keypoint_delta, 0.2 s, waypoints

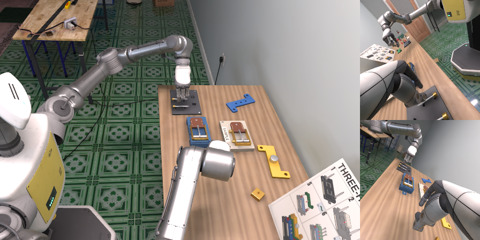R 158 735 568, 5 98 17, 26 -17 95, 8, tips 17 33 123, 18 68 124, 7 47 80, -11 43 71. L 51 792 981, 2 100 -4, -10 4 99, 5, tips 16 -35 134, 17 -66 136, 7 -47 80, -11 -43 71. Base. Camera 870, 5 69 72, 100 -7 0

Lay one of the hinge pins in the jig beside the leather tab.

R499500500500500496502498505t500501500i500500500m500500500r500501499 L498517505498500497496501506t500500500i500500500m500500499r500500499 B500500500
